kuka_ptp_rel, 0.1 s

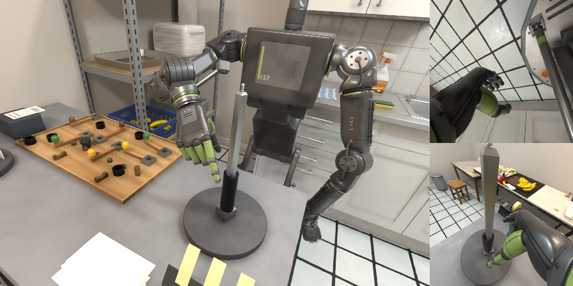R joints 61 26 -50 93 67 -69 34, 539 -7 1040, -18 43 -88, 90 44 3, 71, tips 15 -12 123, 15 105 124, 6 43 74, -10 40 66, -21 40 59. L joints 21 21 -119 42 68 -42 67, 44 282 461, -87 5 -49, -47 -39 79, 50, tips 15 -14 125, 21 -79 126, 4 -80 125, -12 -80 122, -28 -82 109. Torso joints 459. Base. Camera 904 159 1327, -77 -37 -51, -47 88 7

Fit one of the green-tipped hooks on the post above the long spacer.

R: PTP_REL {A1 -0.30, A2 0.56, A3 0.13, A4 0.71, A5 -0.45, A6 0.00, A7 0.84}
R: GRIP(68.5)
R: SET_thumb({thumb_x 0.0, thumb_y 3.1, thumb_z 0.2})
R: SET_index({index_x 0.0, index_y -7.1, index_z 1.0})
L: GRIP(49.7)
